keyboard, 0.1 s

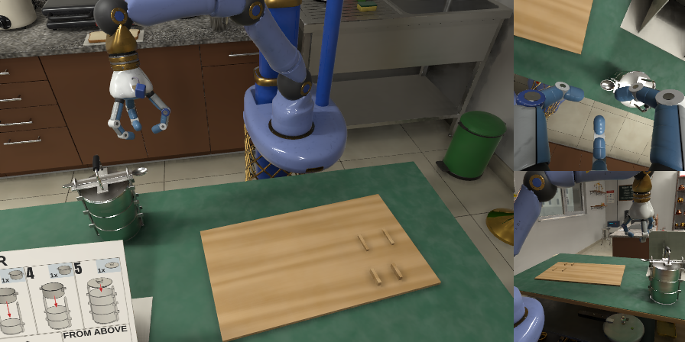R -264 520 703, 9 96 -28, -100 9 -3, 48, tips 0 -32 133, 28 16 133, -28 16 133. Base. Camera 800, 0 67 74, 100 0 0

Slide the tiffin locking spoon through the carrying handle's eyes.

esc
